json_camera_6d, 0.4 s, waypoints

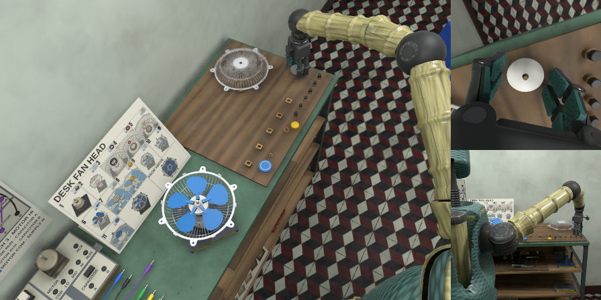R 291 -334 1538, 11 52 85, 41 75 -51, 67. Base. Camera 1201, -11 -51 -85
{"arm": {"position": [0.291, -0.334, 1.538], "rotation": [0.903, -0.410, 0.128, 0.414, 0.752, -0.513], "gripper": 0.067}, "base": [0.000, 0.000, 0.000]}

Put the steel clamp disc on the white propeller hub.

{"arm": {"position": [0.291, -0.335, 1.538], "rotation": [0.903, -0.411, 0.127, 0.414, 0.751, -0.514], "gripper": 0.049}, "base": [0.000, 0.000, 0.000]}
